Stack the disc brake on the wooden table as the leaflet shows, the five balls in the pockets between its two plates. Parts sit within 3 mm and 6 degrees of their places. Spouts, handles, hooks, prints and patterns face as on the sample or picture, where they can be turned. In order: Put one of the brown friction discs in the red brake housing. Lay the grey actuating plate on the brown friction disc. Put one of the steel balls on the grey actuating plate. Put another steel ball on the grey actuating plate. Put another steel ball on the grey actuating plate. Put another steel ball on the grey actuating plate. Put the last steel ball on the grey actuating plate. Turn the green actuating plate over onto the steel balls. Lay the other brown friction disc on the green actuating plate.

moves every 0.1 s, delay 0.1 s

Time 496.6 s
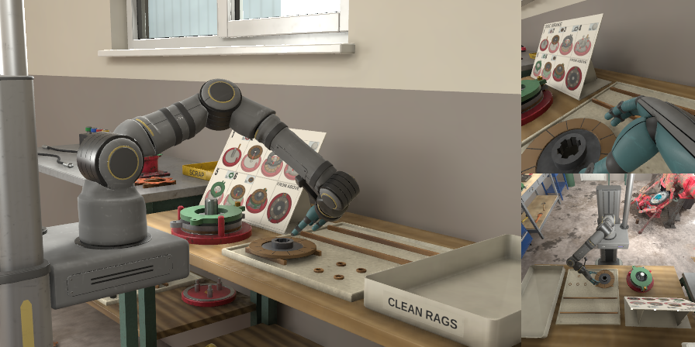C510 R526594624441569541557500582070t512498604i520581605m505581605e479521604

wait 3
R499500500
hold
hold
R500499500
hold
hold
Rt501499500i499501500m500495499
Rt501497500i497504500m499477493
Rt500494499i494507499m499460475
Rt500493499i494507499m500463462
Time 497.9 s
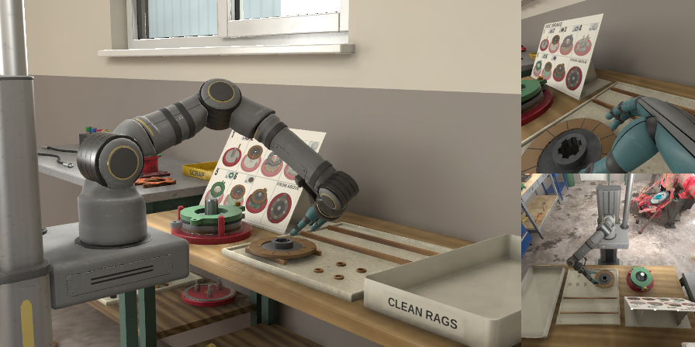C510 R526594624441569541557500582067t513496604i518584605m505566602e478521604

hold
hold
Rm501498494
Rm500500495
R500500500i499500500
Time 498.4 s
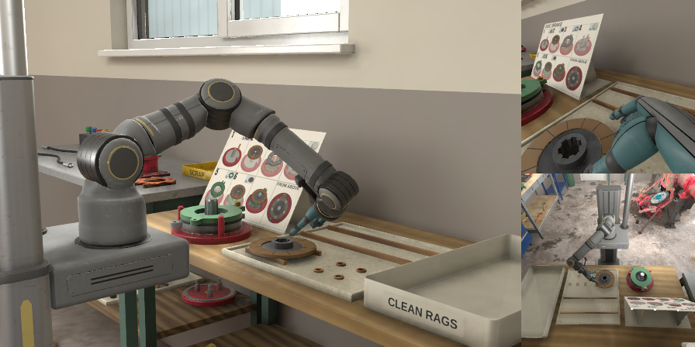C510 R526594624441569541557500582060t513490603i513587604m505536565e478521604

R498502502t500501501
R495503504t500502501i500498501e496501507
R491505506t500503501i500496501
R489506507t500511503i500488503m500500498
R487508507t500504500i500497500m501500500
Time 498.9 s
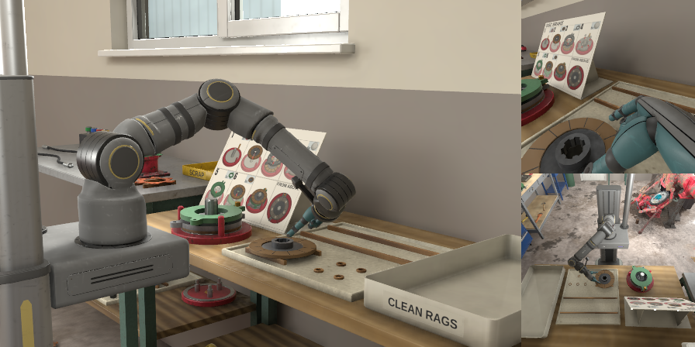C510 R524595626441569541557500582056t513492604i513584605m505537562e478521606

R487507507t500505501i500495501
R487508508499500500500t500511502i500488501m500500499
R488508508t500501499i500502498m500500501
R487511508t500500499i500507498
R487513508
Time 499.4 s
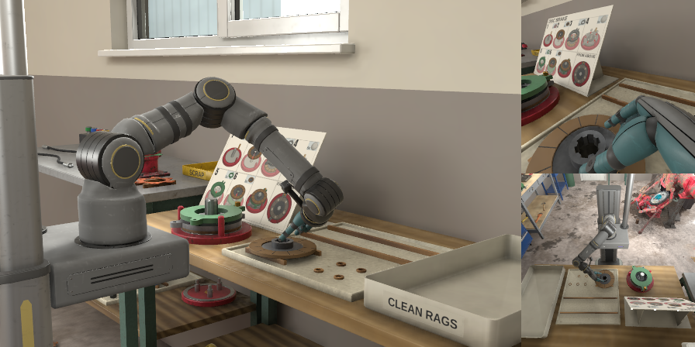C510 R518598629441570541557500582040t513502606i513573607m505537562e475520609

R489515507t500500499i500502499
R492514505t500502499i500498499
R496509503t500502500i500499500
Rt500511501i500490501m500500498
Rt500501500i500499500m499500500
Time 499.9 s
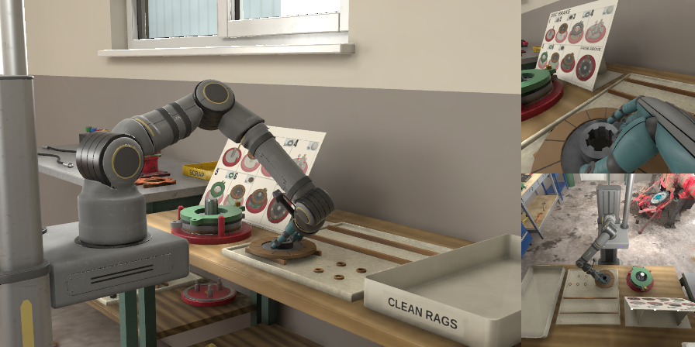C510 R514604631441570541557501582043t513502604i513578606m505537562e474522611

R500500500t500499500
Rt500497499i500504499m500500501
Rt500500499i500500499
Rt500503500i500496500
Rt500505500i500495500
Rt500505500i500494500
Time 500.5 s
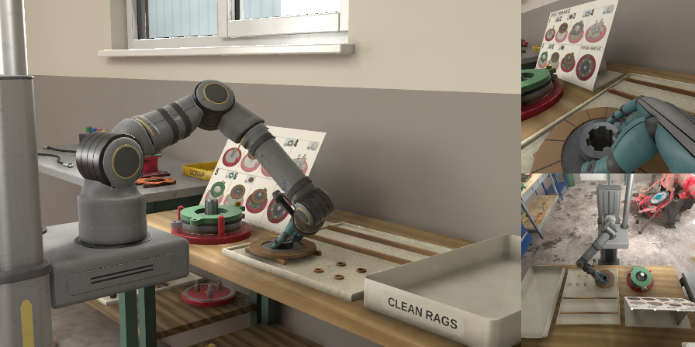C510 R514604632441570541557501582039t513505604i513575605m505537562e474522611

Rt500504500i500495500
Rt500504500i500495500
Rt500499500i500495500
Rt500505500i500494500
Rt501518498i502483498m500500498
Rt502530494i503473493m500500497
Rt502532492i503470491
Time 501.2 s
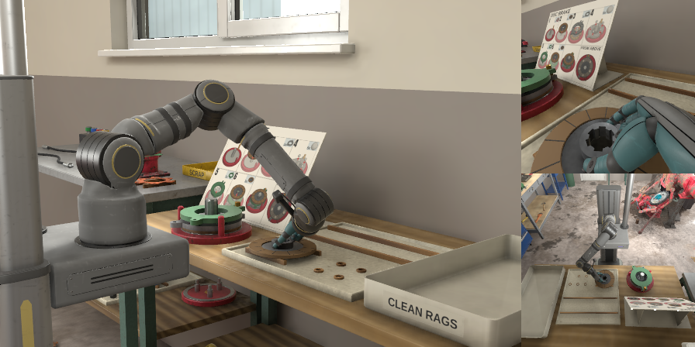C510 R514604632441570541557500582030t513509604i513567605m505537562e474522611

Rt502533491i503468490m500500497
Rm500500497
hold
Rm500500497
hold
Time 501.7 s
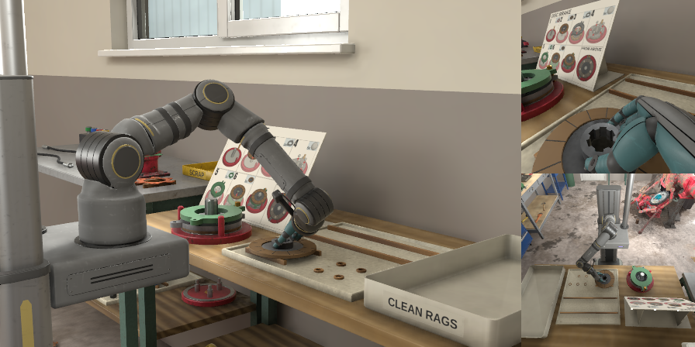C510 R514604632441570541557500582029t512510604i511567605m505537556e474522611

R501500499
R501496499m500500498
R501490499
R501478500500500500500
R500466501m500501498
R498455504
R495452510e477471501
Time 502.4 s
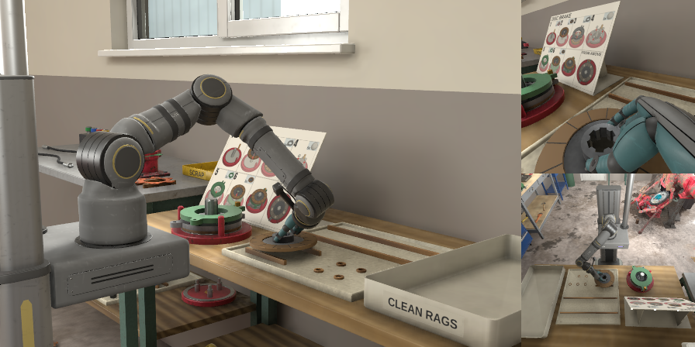C510 R514598632441570540557501582029t511510604i511567605m505537554e472518610

R487459525
R478470541
R472480553
R469486558501500500500
R470489557e469489510
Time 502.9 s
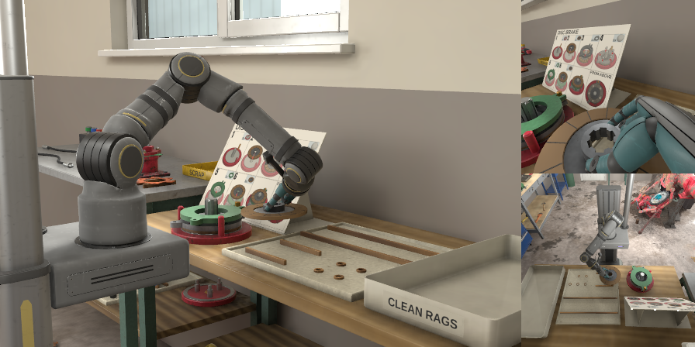C510 R508583644441570540557500582029t511510604i511567605m505538552e460506612

R472491552
R479492539
R486494526
R494495513
R498497505
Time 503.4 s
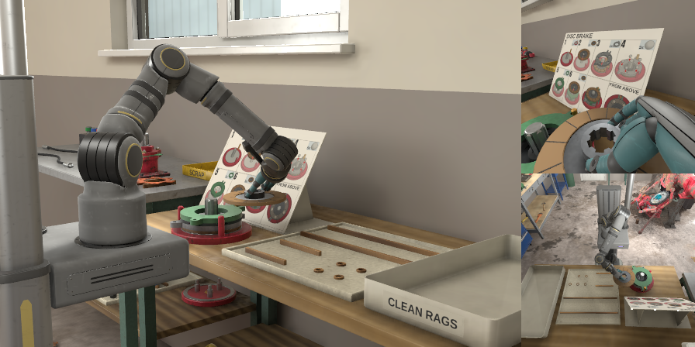C510 R496580665441570541557500582029t510510604i511567605m505538552e449503615

R500498501
hold
hold
hold
hold
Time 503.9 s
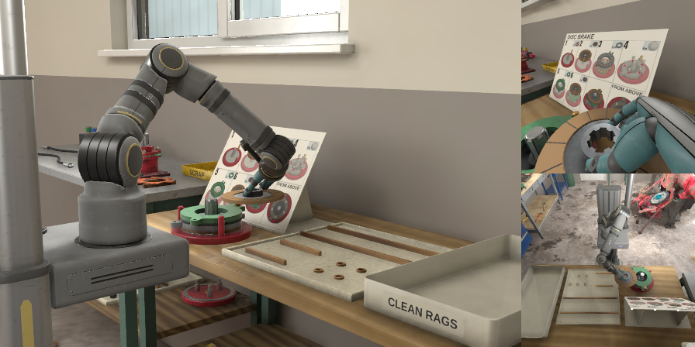C510 R496580667441570541557500582029t510510604i511567605m505538552e448502616

R501498498
hold
Rt506533491
hold
hold
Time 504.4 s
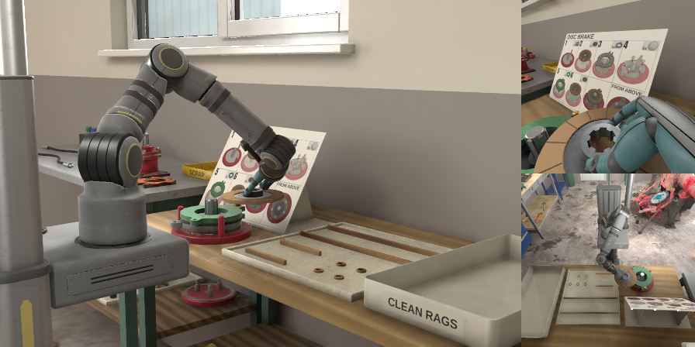C510 R496580666441570541557500582029t511510604i511567605m505538552e448502616

R495498502
R488498507500499500500
R476499516500498501500
R465499524500497501500
R455499532501497502500e476494502
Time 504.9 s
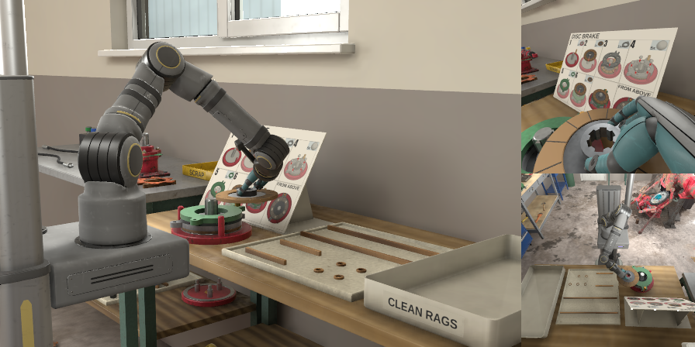C510 R491580670440569540556500583029t512510605i511566605m505538552e446501616

R449499535501496502500
R450500534
R457502528500497501500
R472507518
R486511509
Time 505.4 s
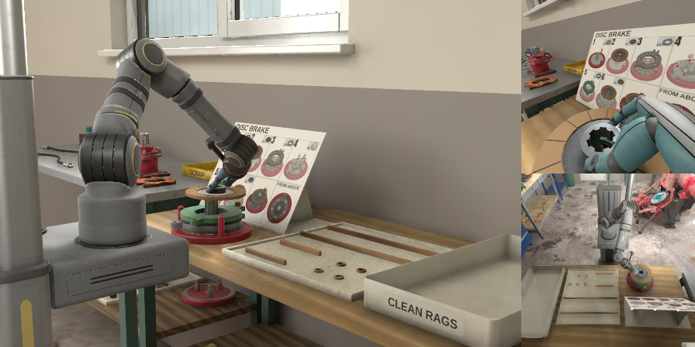C510 R470581684437568537552501586029t512510605i511566605m505538552e436499616

R496512503
R500510500
R501509499
R501510498
R501513498
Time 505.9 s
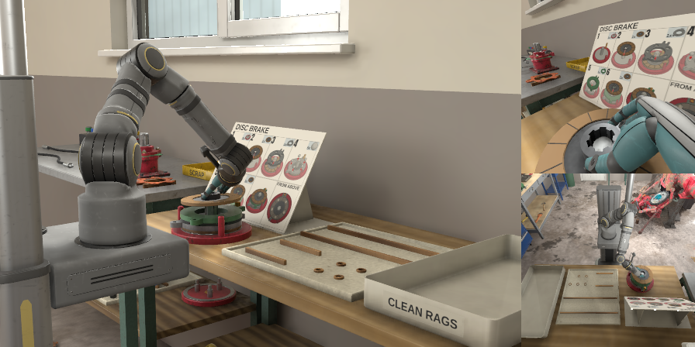C510 R468587686437568537551501586029t512510604i511567605m505538552e436502619

R500514499e501512510
R500514499
R500510499
R500505499
hold
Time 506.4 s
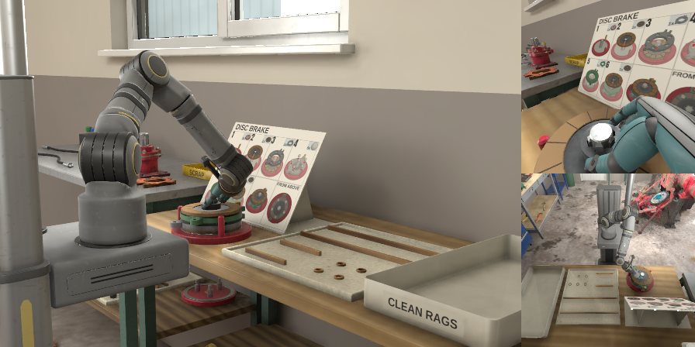C510 R468593686437568537551501586029t511510604i511567605m505538552e437506622

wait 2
R500500499t502517498i503483498
Rt499500500i500499500
Rt500499500i500501500
Rt500499500i499501500
Rt501498500i500501500
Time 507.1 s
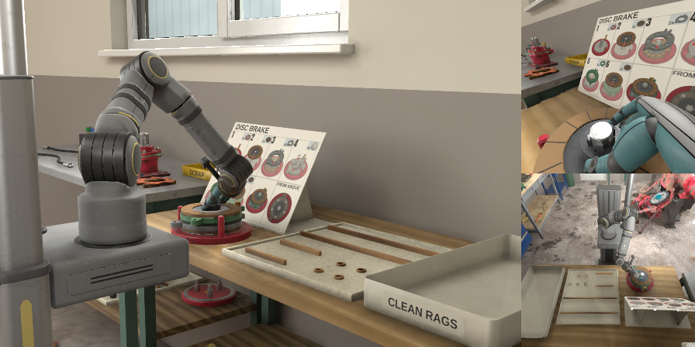C510 R468593686437568537551501586032t511509605i511569605m505538552e437506622

Rt501498500i500502500
Rt501492500i501508500m500499504
Rt501494500i502510500m500498506
Rt501496500i502510500m500499507
Ri501502500m500500505
Rt500501500i500497500m500500504
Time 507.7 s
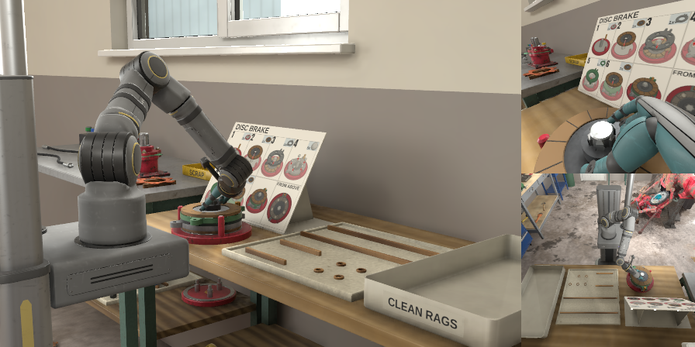C510 R468593686437568537551501586043t512502605i513579605m505536558e437506622

Rt500501500m500500503
hold
Ri500499500
hold
hold
R504495497t500499500i500501500
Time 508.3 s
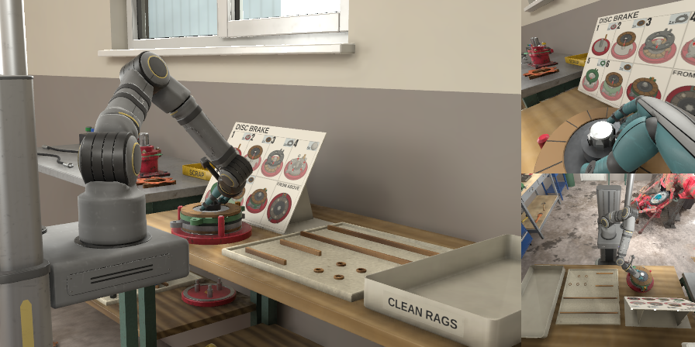C510 R468593686437568537551501586041t513503605i513576605m505536562e437506622

R509489495t500496500i500503500
R516481490
R522476487i500503500
R527474484t500496500i500504500
R528475484
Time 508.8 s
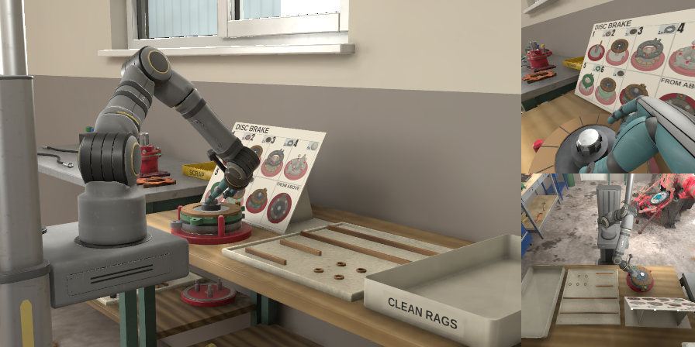C510 R473587682437568537551501586046t512499605i513580605m505536562e438504620

R529477483t500495500i500505500
R529477483t500497500i500503500
R529477482t500495499i500505499
R528478483t500498499i500502499e510499495
R524482486t500496499i500503499
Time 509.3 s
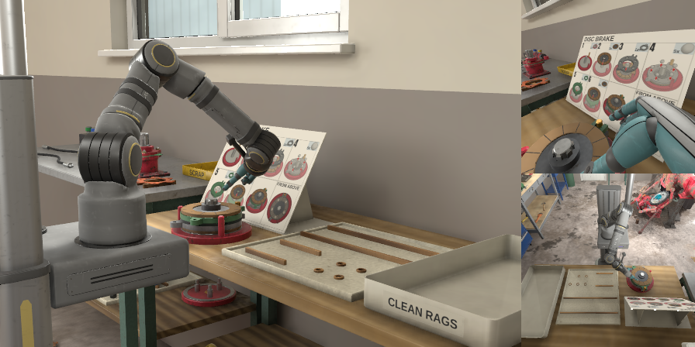C510 R485577675437568537551501586056t512493604i512586605m505536562e443500616

R518486489
R511492494
R505496497
hold
hold
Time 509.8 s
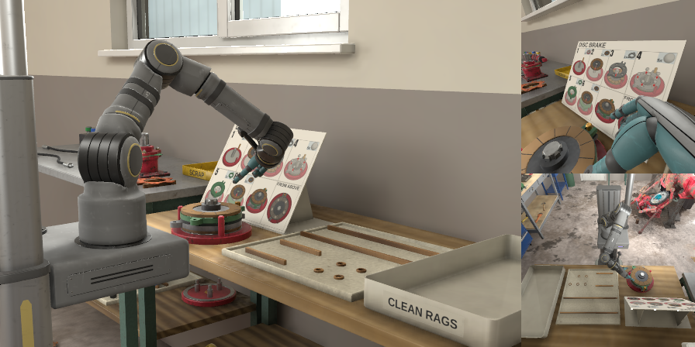C510 R491572672437568537551501586061t512489603i512589604m505536562e446500615

hold
hold
hold
hold
hold
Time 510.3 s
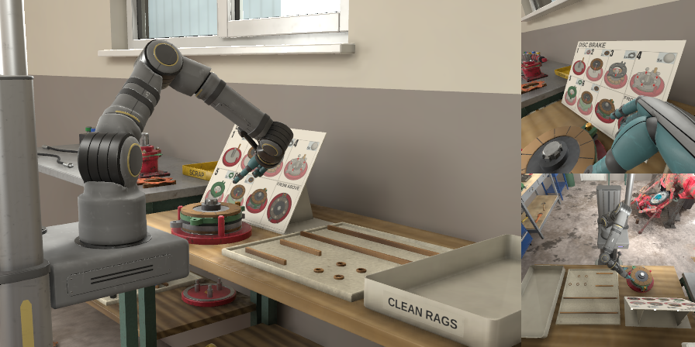C510 R491572672437568537551501586061t512489603i512589604m505536562e446500615

hold
hold
hold
hold
hold
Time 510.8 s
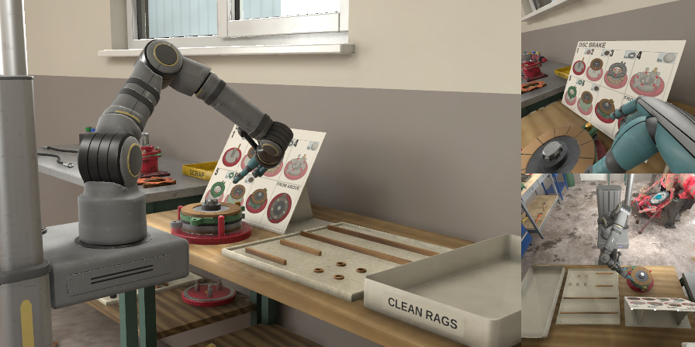C510 R491572672437568537551501586061t512489603i512589604m505536562e446500615

done
